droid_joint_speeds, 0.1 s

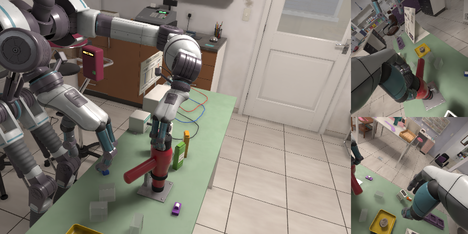R joints -12 93 49 116 79 -67 31, 632 -492 340, 0 0 -100, 100 0 0, 57, tips 21 19 153, 30 97 155, 5 96 155. L joints 111 18 -85 87 101 -59 -26, 706 -184 225, 1 0 -100, 0 100 0, 49, tips 21 -23 153, 31 -92 154, 6 -93 155. Torso joints 457. Camera 938 -929 740, -22 85 -48, 94 31 11

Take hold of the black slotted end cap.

[0.00, 0.01, 0.00, 0.00, 0.00, 0.00, 0.01, 0.52, 0.000, 0.000, 0.000, 0.000, 0.000, 0.000, 0.000, 0.000, 0.000, -0.14, -0.39, 0.30, -0.76, 0.64, -1.06, -1.94, 0.71, 0.000, 0.000, 0.000, 0.000, 0.000, 0.000, 0.000, 0.000, 0.000, 0.000]
